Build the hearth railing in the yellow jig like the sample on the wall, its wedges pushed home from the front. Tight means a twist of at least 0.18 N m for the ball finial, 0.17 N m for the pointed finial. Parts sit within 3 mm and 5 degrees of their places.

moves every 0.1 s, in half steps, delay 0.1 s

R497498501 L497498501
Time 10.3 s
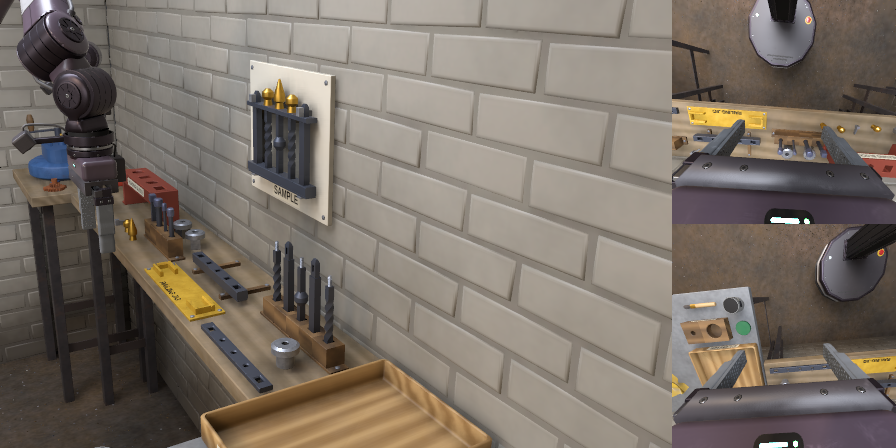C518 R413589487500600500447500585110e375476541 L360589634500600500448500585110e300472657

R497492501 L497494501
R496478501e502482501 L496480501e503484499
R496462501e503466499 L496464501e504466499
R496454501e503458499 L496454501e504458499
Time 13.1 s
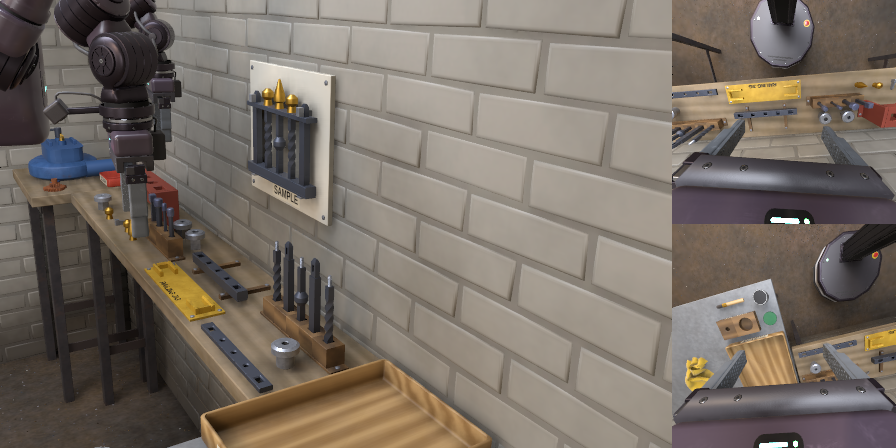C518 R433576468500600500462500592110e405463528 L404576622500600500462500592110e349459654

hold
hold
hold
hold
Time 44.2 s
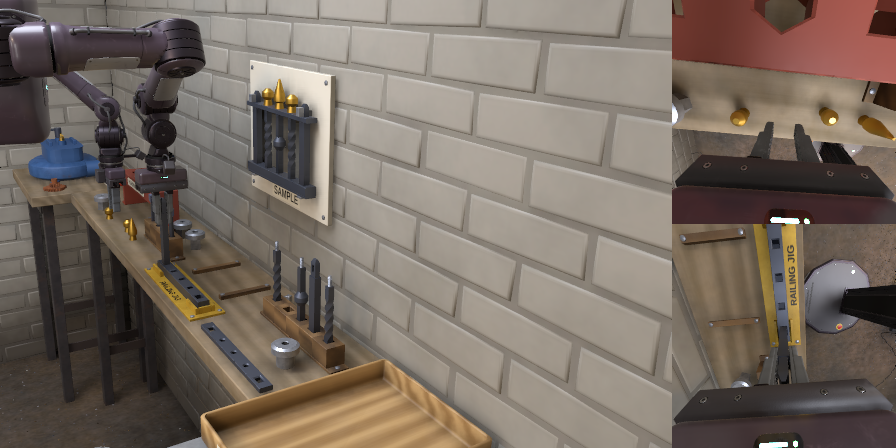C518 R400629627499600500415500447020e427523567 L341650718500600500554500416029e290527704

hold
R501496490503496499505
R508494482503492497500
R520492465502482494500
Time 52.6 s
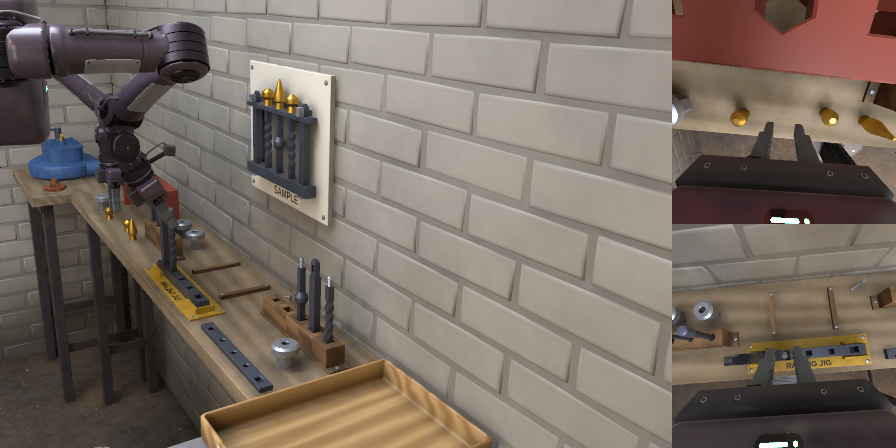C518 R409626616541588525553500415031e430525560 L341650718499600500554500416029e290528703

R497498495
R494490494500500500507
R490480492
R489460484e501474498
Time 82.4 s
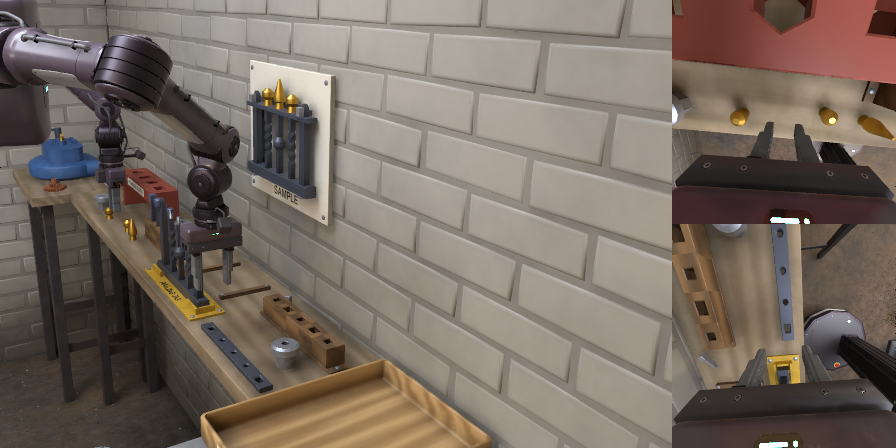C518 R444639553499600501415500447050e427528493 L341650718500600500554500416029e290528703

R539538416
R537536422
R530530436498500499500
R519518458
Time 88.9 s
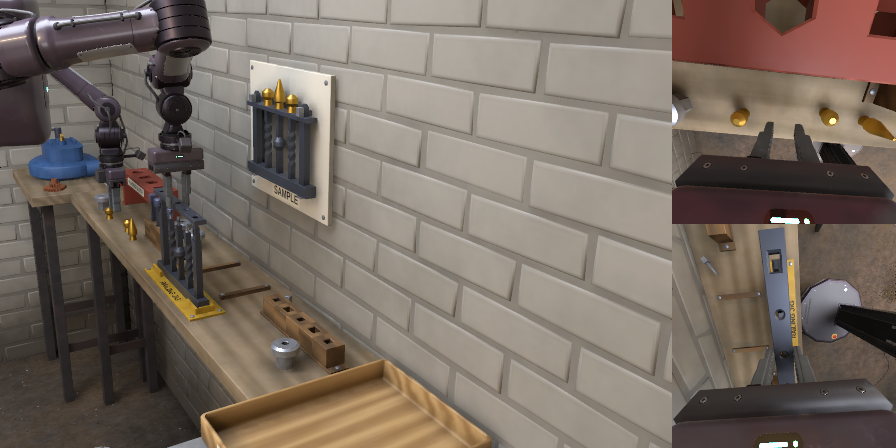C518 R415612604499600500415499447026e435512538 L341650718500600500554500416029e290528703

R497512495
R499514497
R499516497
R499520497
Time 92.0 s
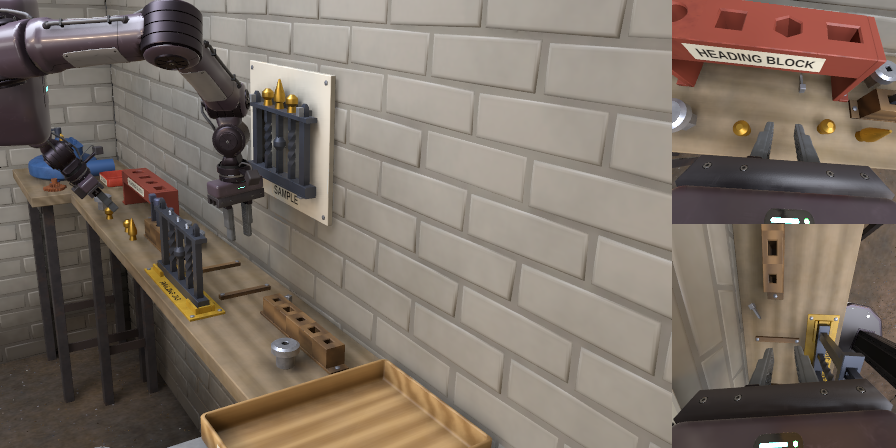C518 R454625588507600506424509435029e436516521 L340649718555576534554499416029e283523700

R566576497508470477500e499564496 L499496497504500495500
R562570498507472479500e498558499
R553564499507474479500e496552499
R537546502506482483500e497544503
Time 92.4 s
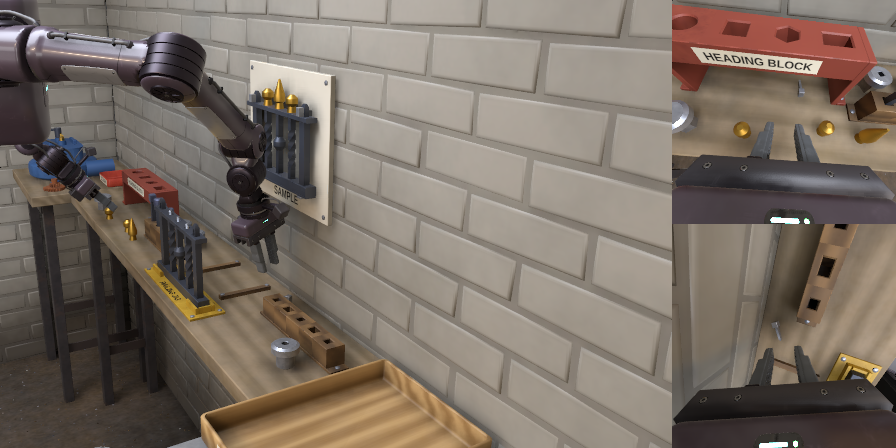C518 R469641588520597516444524421029e436529520 L340648718559571537554499416029e286525702

R521526501503490491500e498530506
R508510501502494494500
L499498497
R499500497
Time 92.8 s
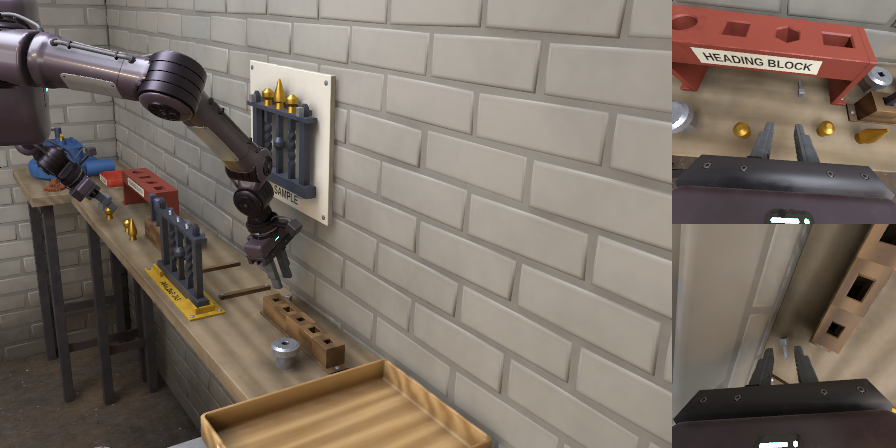C518 R475648588526594520454531417029e435535519 L340648719559571538554499416029e286525702

hold
L503498499500500500497
L513502500500498500500
L525504500499496502500
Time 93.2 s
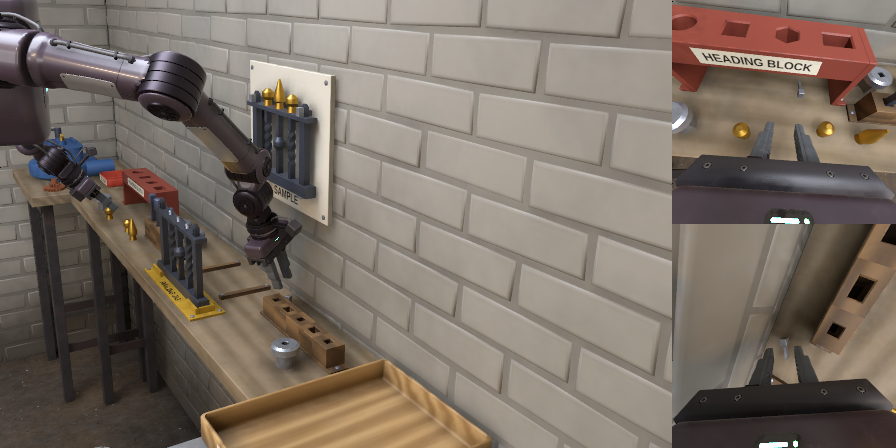C518 R475649588526594520454531417029e435535519 L341648719559571538554499416029e286526702

L540508501499496502500
L552510503499494504500
L558512505499492504500
L558512505499492504500
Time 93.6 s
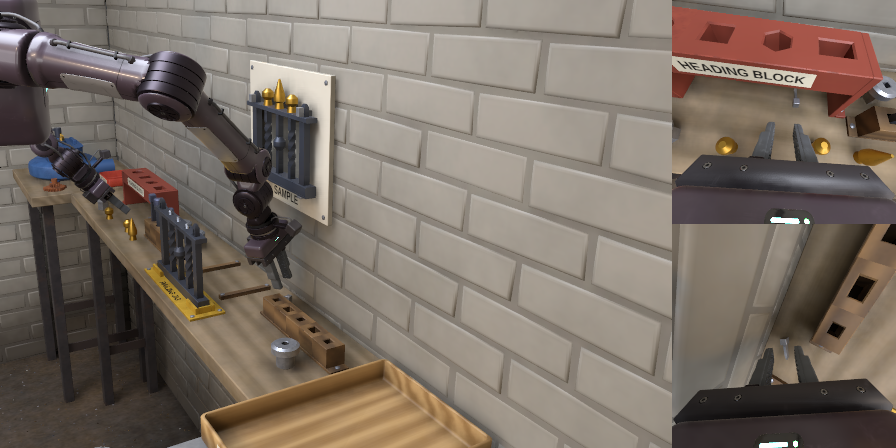C518 R475649588526594520454531417029e435535519 L351651720556573539558500418026e289528703

L552516507499494504500
L547518510499496502500e528526505
L537522510e526528505
L522526510e522526503
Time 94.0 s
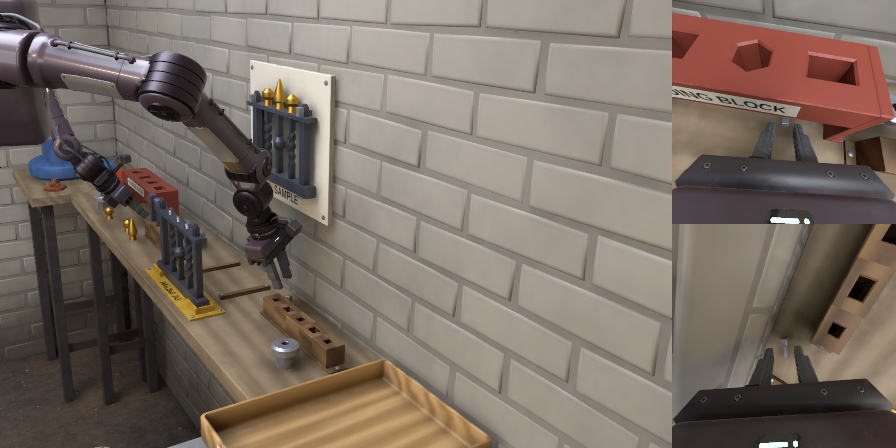C518 R475649588526594520454531417029e435535519 L362655722553574541561500421026e295533705

L516520510
L511514506
L506506502
hold
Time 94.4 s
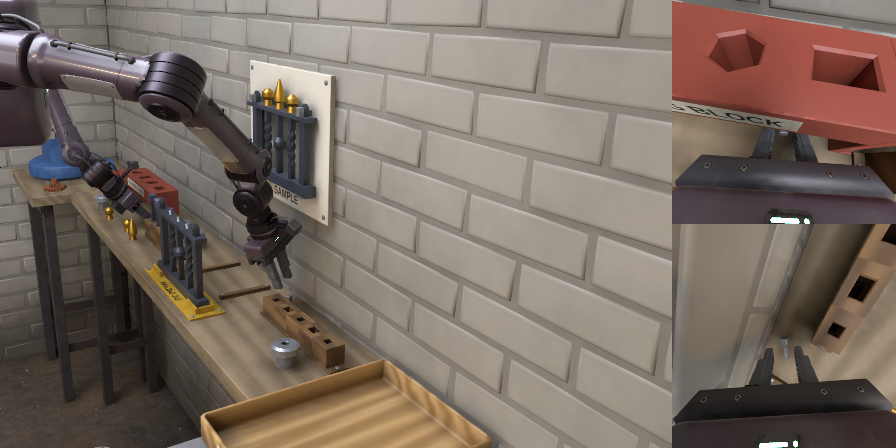C518 R475649588526594520454531417029e435535519 L366660725553574541561500421026e299538705

hold
L499498497500498500474
hold
hold
hold
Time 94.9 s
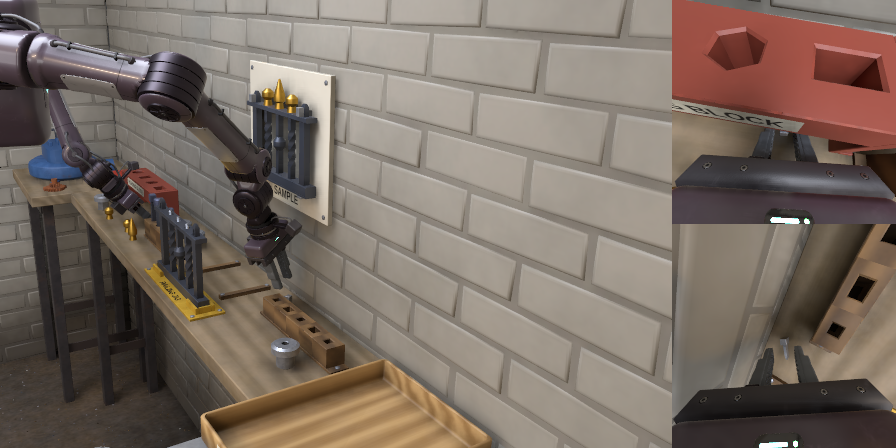C518 R475649588526594520454531417029e435535519 L366660725553574541562500421026e299538705

hold
hold
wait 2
L494490494
L489484490
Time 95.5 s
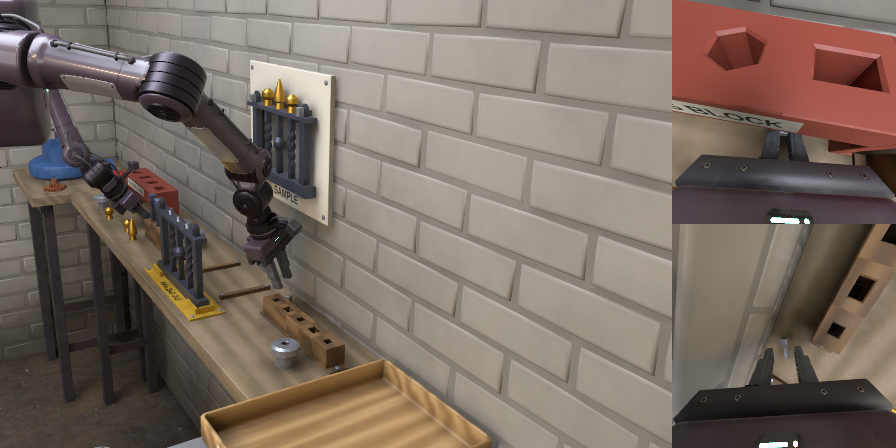C518 R475649588526594520454531417029e435535519 L366660725553574541562500421011e299538705

L479482489
L468484487
L457490483
L449496483
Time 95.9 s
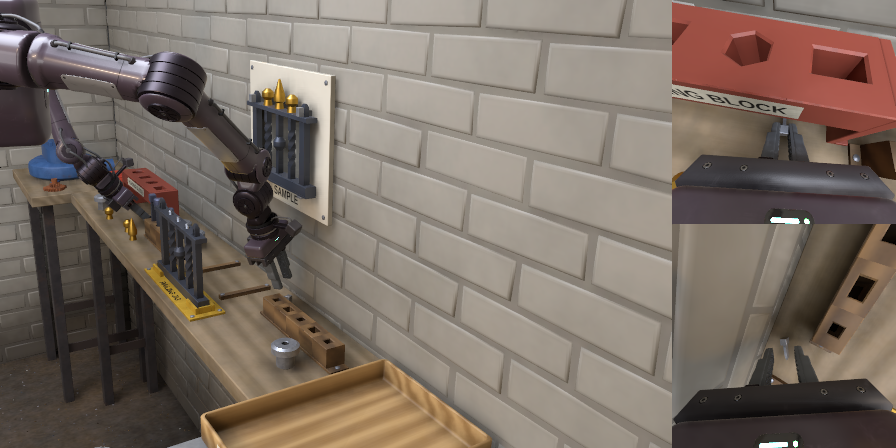C518 R475649588526594520454531417029e435535519 L361657723553574541562500421011e296535705

L447498482
L446498484
L456500485
L466504488
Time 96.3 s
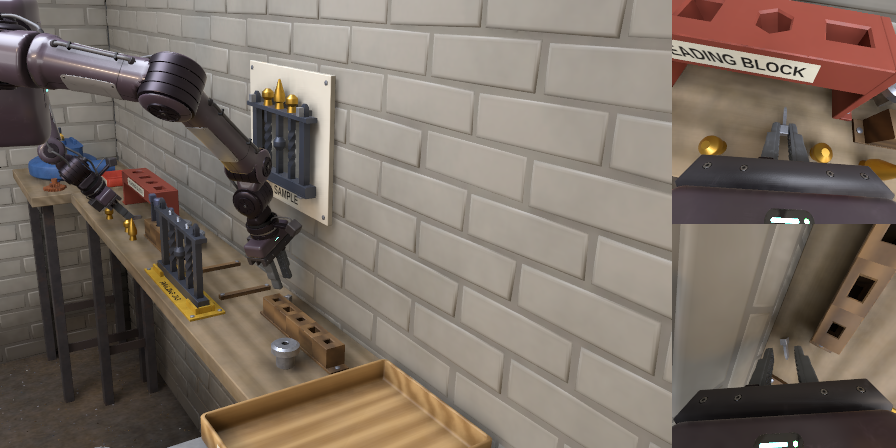C518 R475649588526594520454531417029e435535519 L350656719553574541562500421011e293533704

L478508490
L490510492
L494510494
L493508496
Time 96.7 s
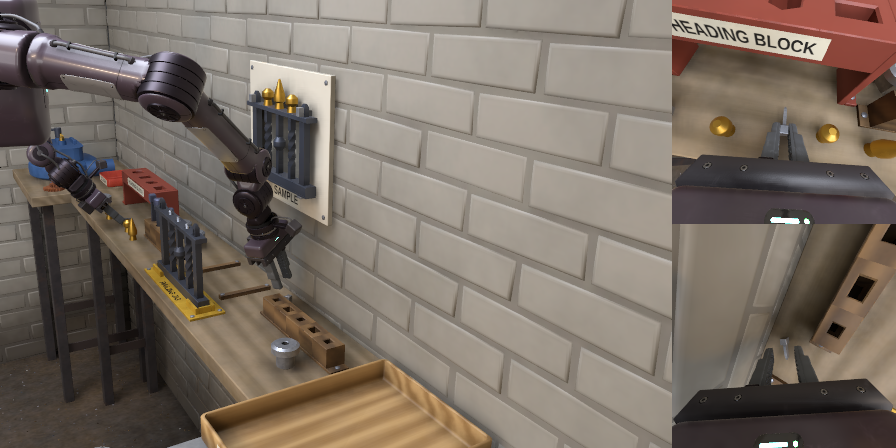C518 R475649588526594520454531417029e435535519 L345658717553574541561500421011e293534704

L495504496
L499500497
hold
hold
L501498498502502501517
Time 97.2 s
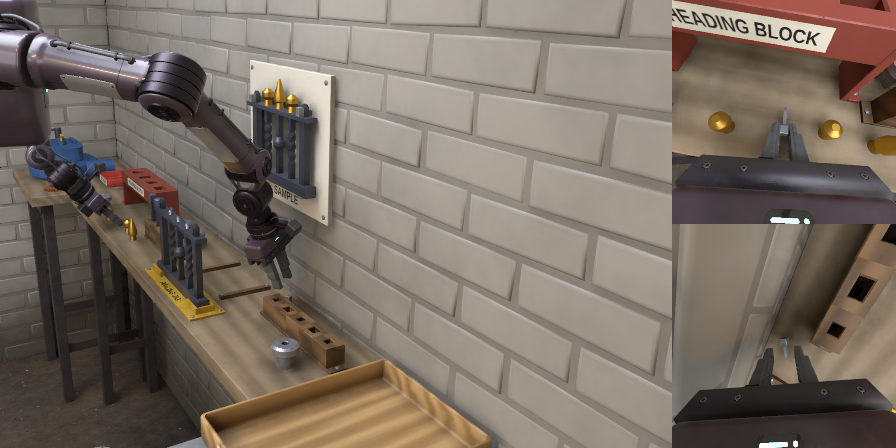C518 R475649588526594520454531417029e435535519 L344660717553574541562500421011e294535704

hold
L499498497500500500500
hold
hold
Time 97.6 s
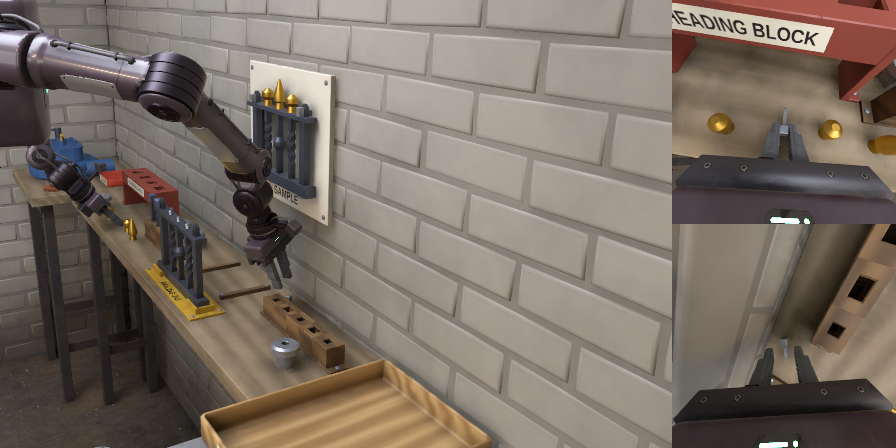C518 R475649588526594520454531417029e435535519 L344660717553574541561501421011e294535704

hold
hold
L499498497496500507500
L499496497489500515500
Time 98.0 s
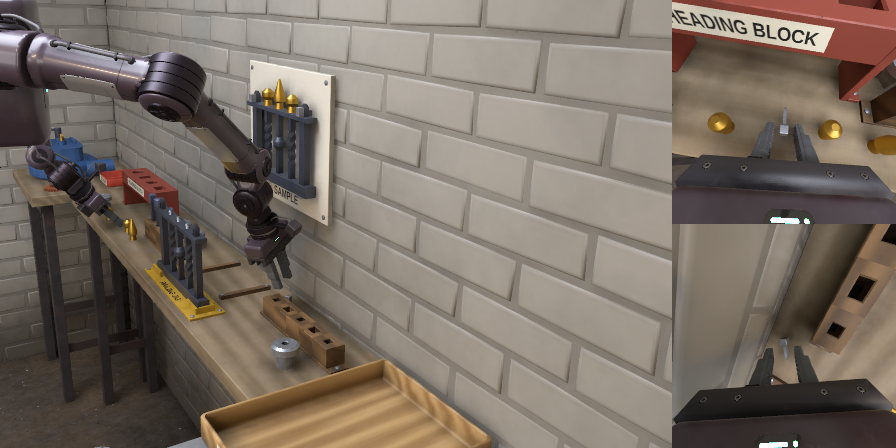C518 R475649588526594520454531417029e435535519 L344660717553574541561500421028e294535704

L499494497485500520500
L497494497482500523500
L497494497480500527500
L497494497480500527500
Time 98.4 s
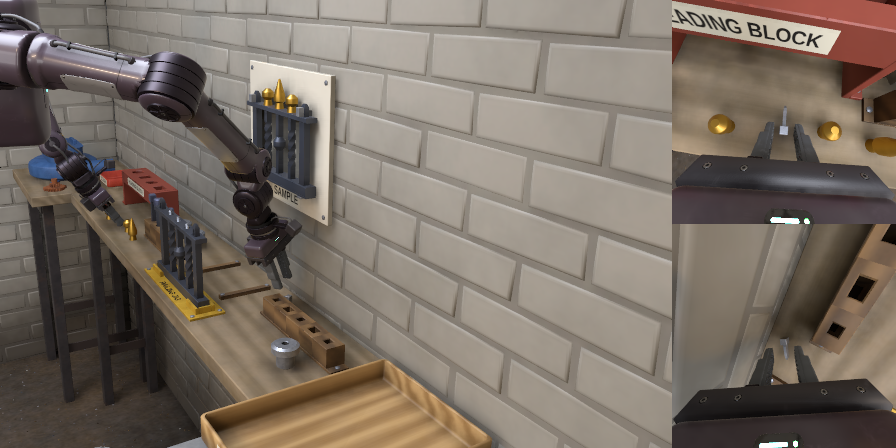C518 R475649588526594520454531417029e435535519 L344659717542585532561500421028e290528703

L495496496480500527500
L495500496480500527500
L497502497480500527500
L499504497483500526500
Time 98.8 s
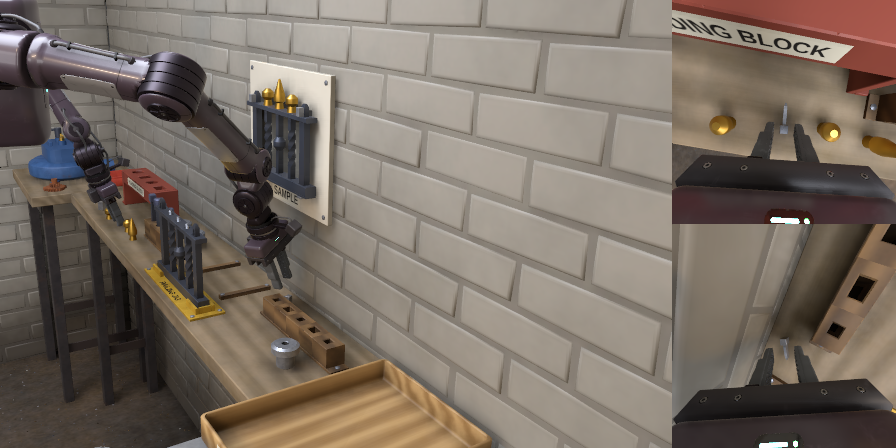C518 R475649588526594520454531417029e435535519 L344659717523596518561500421028e289526703

L498508499488500517500
L499510497
L497506497499500502500
hold
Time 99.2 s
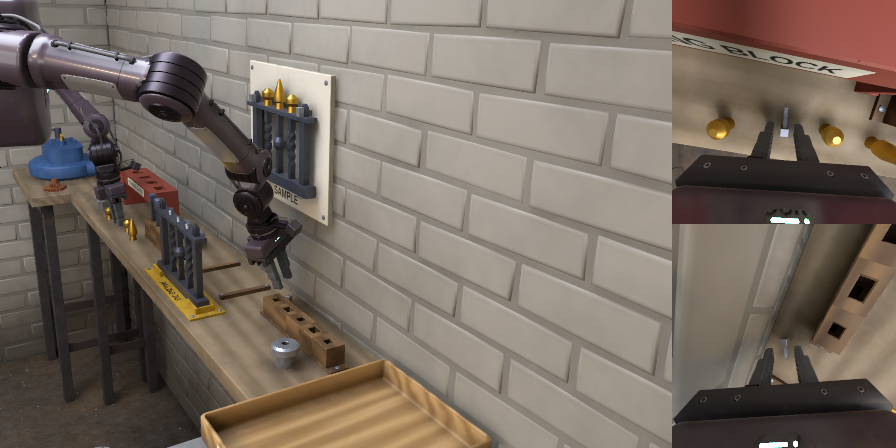C518 R475649588526594520454531417029e435535519 L344660717511599509561500421028e293529704

hold
hold
L499500497500500500472
hold
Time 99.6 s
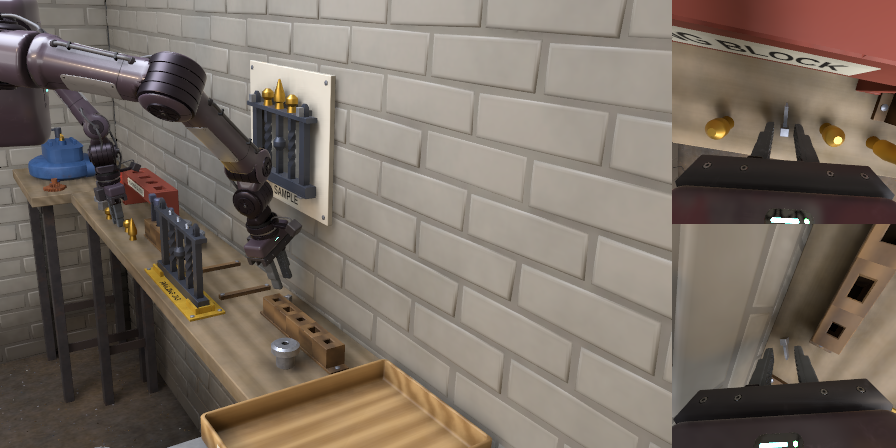C518 R475649588526594520454531417029e435535519 L344661717511599509561500421028e293530705

L499498497
hold
hold
hold
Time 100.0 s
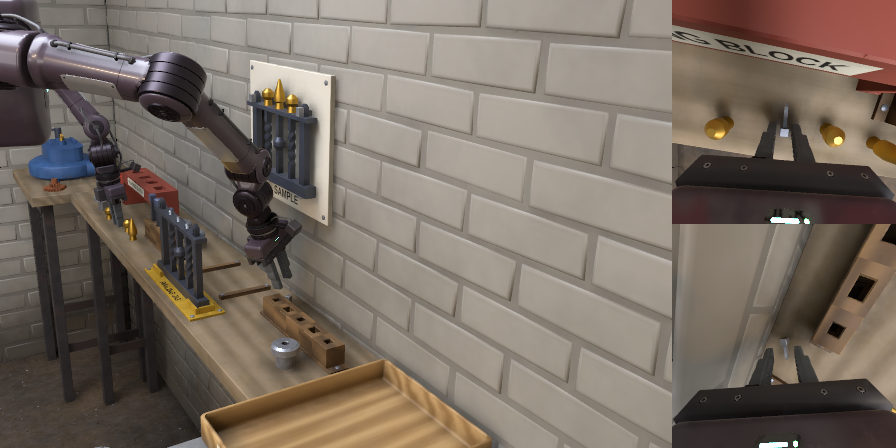C518 R475649588526594520454531417029e435535519 L344661717511599509561500421014e293530705

hold
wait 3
L499484497
L500468494
L507448479
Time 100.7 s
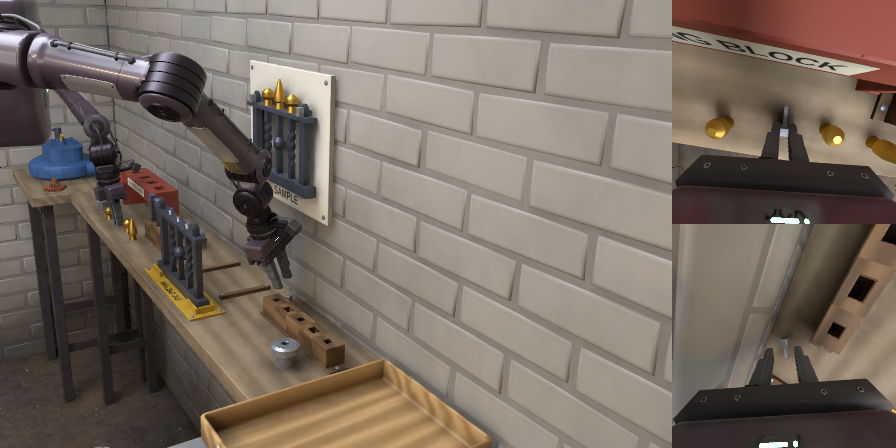C518 R475649588526594520454531417029e435535519 L344660717511599509561500421011e292529704

L515436456
L522442429500502500500
L529454413
L532460405500502500500
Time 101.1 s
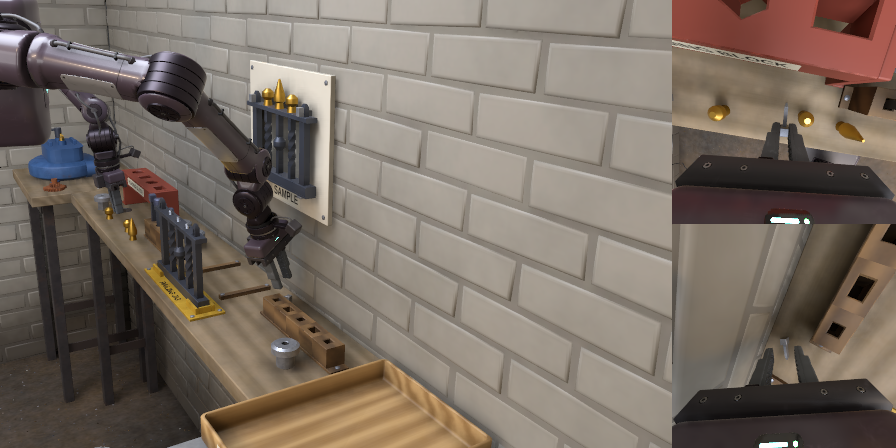C518 R475649588526594520454531417029e435535519 L347648708511599509561500420011e287524702

L533462403500504500500
L533464403
L532464405500502500500
L533462403500502500500
